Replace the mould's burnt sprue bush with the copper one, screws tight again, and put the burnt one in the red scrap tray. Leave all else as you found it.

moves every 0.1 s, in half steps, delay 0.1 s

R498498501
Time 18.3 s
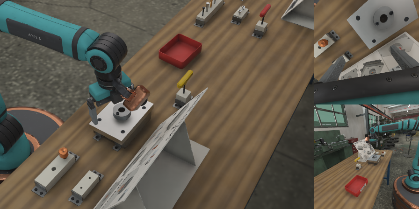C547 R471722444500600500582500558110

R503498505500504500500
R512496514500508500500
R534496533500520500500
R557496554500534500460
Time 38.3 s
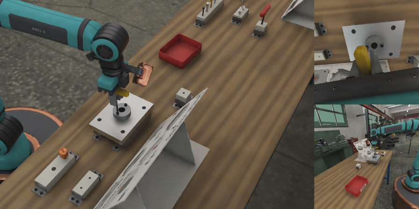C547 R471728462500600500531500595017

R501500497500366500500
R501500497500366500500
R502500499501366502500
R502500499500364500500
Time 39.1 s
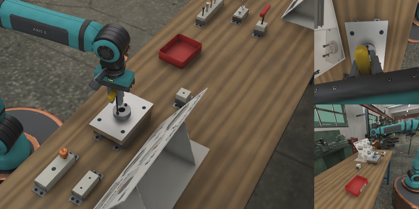C547 R472728461500600500403500526017

R501500504500360500500
R501500504501360502500
R501500504501370502500
R499500506501388502500
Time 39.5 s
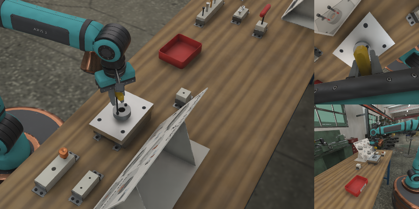C547 R473728461500600500416500445017

R498500504500418500500
R498500504500454500500
hold
hold
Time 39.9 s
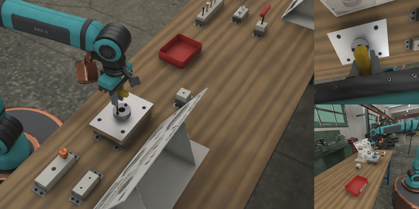C547 R473728462500600500448500415017

hold
R497490502502502499500
R497482502502514499500
R496480501502552499500
R496486498500594500500
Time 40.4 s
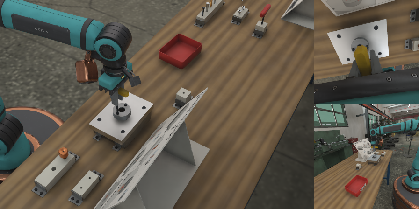C547 R473727462500600500447500415017

R498494497500624500500
R496498498500634500500
R494498499500636500500
R494498499500636500500
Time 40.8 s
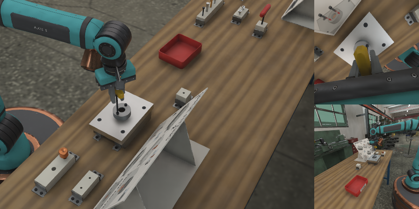C547 R473725461499600500407499464017

R494498499499636498500
R493498500499636498500
R493498500499636498500
R494496502501636497500
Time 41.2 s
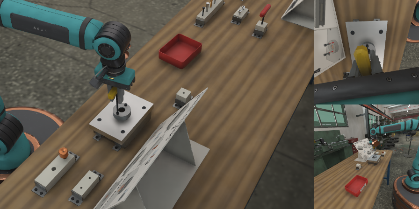C547 R472726461499600500410499544017

R495496503502636499500
R495496503500636500500
R495498503500636500500
R495498503497636499500
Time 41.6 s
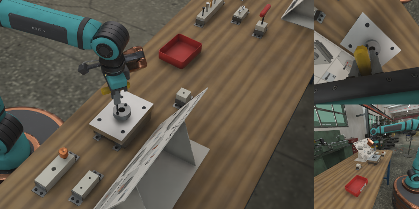C547 R472726461500600501472499596017

R496498505499636498500
R496498505499636498500
R498498504500638500500
R498498504500638500500
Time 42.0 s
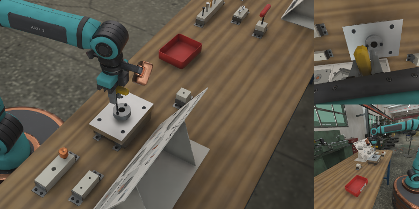C547 R471726462500600500552500585017

R501498504500636500500
R501498504498630501500
R499500503498596501500
R498502501500556500500
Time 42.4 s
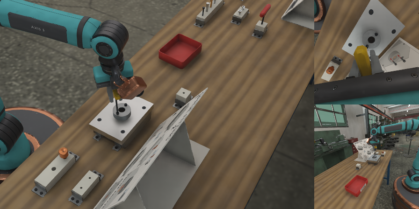C547 R472726462500600500598500520017

R498506501500522500500
R498510501500504500500
R497510499500480500500
R496504501500452500500
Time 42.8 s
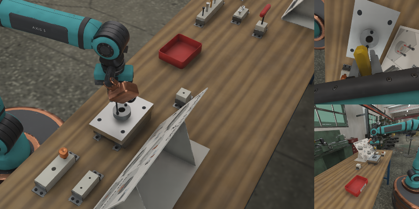C547 R472727463500600500600500495017

R494500499500418500500
R494500499500390500500
R493500497500374500500
R495500496500368500500
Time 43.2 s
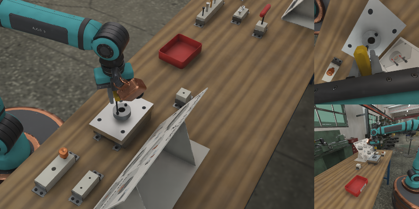C547 R472728462500600499593500536017

R496500498500368500500
R498500497501368502500
R498500497501368502500
R498500497500368500500
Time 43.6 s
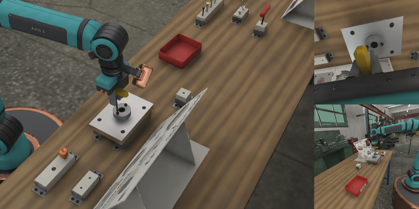C547 R471728462500600500549500587017

R499500498500368500500
R501500497500366500500
R502500499501366502500
R502500499501364502500
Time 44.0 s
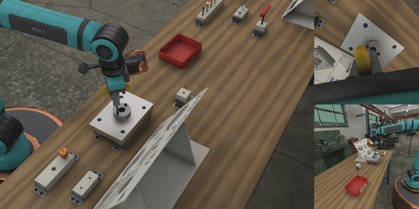C547 R472727461500600500463500593017

R502500499500362500500
R501500502500360500500
R501500502500360500500
R502500503500360500500
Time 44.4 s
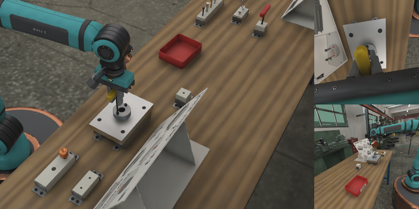C547 R472727461500600500407500536017

R501500504501360502500
R501500504501360502500
R501500504500370500500
R499500506500388500500
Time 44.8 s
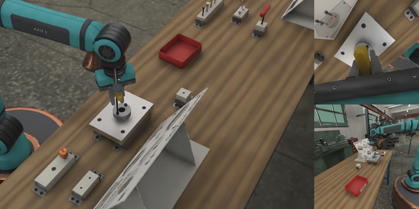C547 R473727461500600500407500464017

R498500504500418500500
R498500504500454500500
hold
hold
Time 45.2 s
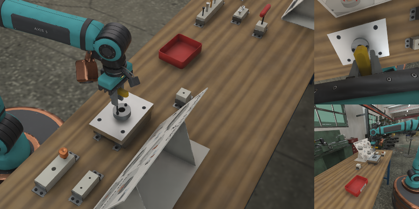C547 R473727462500600499448499415017

hold
R497490502503502501500
R497482502503514501500
R497480499502552499500
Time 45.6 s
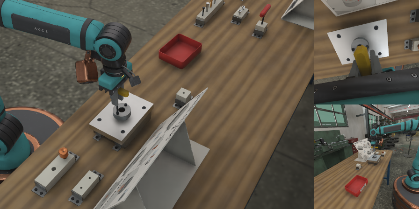C547 R473727462500600499448499414017

R496486498500594500500
R496494498500624500500
R496498498500634500500
R494498499500636500500
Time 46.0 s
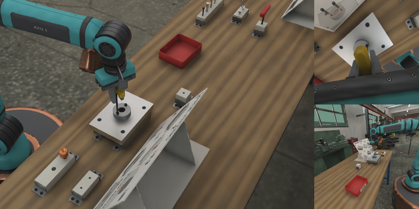C547 R473725461499600500411499455017

R494498499499636498500
R494498499499636498500
R493498500501636497500
R493496500502636499500
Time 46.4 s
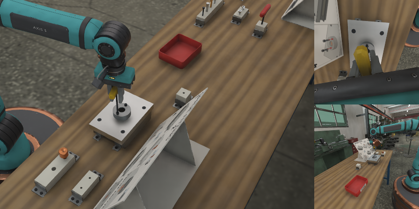C547 R472725461499600500403499525017

R494496502502636499500
R495498503500636500500
R495498503499636498500
R495498503499636498500
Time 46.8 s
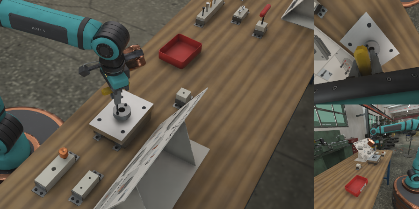C547 R472726461500600501463499593017

R495496503499636498500
R496498505500636500500
R496498505500636500500
R498498504500636500500
